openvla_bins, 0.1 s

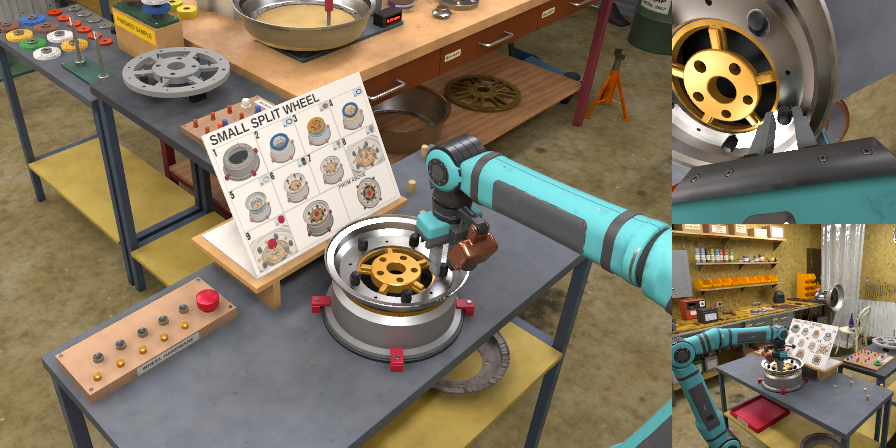R 199 77 1361, -2 80 60, 90 -25 35, 25. Base. Camera 986, 2 -80 -60

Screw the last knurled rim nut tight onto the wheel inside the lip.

128 128 128 128 127 128 25 128 128 128
